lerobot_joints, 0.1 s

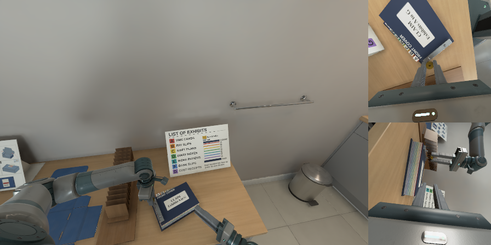R joints 45 28 -114 89 -110 -38 -114, 455 85 102, 34 94 -5, 2 5 100, 24. L joints 21 53 -49 120 50 -90 161, 422 316 95, 0 0 -100, -95 -33 0, 24. Torso joints 911. Base. Camera 137 32 852, 75 29 -59, 36 -93 0
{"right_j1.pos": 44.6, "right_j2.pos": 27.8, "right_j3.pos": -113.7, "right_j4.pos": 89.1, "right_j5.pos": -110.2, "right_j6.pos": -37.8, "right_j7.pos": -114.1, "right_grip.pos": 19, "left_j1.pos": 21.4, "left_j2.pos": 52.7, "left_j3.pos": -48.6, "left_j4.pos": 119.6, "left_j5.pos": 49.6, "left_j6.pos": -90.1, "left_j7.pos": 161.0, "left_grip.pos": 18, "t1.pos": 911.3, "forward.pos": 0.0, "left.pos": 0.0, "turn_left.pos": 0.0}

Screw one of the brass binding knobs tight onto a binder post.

{"right_j1.pos": 44.6, "right_j2.pos": 27.8, "right_j3.pos": -113.7, "right_j4.pos": 89.1, "right_j5.pos": -110.2, "right_j6.pos": -37.8, "right_j7.pos": -114.1, "right_grip.pos": 19, "left_j1.pos": 21.7, "left_j2.pos": 52.0, "left_j3.pos": -48.8, "left_j4.pos": 119.6, "left_j5.pos": 49.2, "left_j6.pos": -90.7, "left_j7.pos": 161.4, "left_grip.pos": 13, "t1.pos": 911.3, "forward.pos": 0.1, "left.pos": 0.0, "turn_left.pos": 0.0}
